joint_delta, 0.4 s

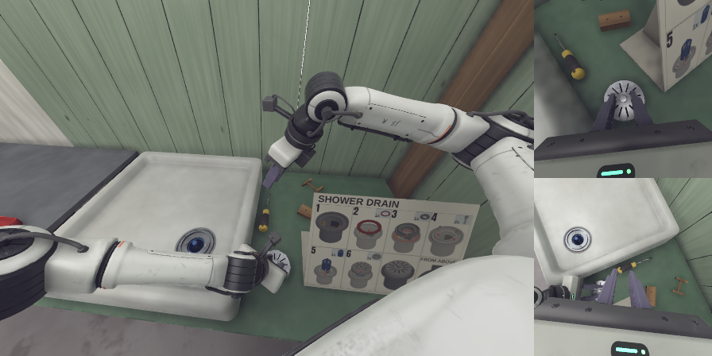R joints 85 58 -73 121 -99 83 34, 470 -197 288, 35 18 -92, 47 -88 0, 26. L joints 79 -1 -120 99 -140 46 66, 356 -159 39, 26 -45 -85, -87 -49 0, 34. Torso joints 386. Base. Head -25 42. Camera 146 -35 622, 68 -31 -67, -42 -91 0

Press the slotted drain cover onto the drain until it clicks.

L498498499493506496495466 B500500500 E501500
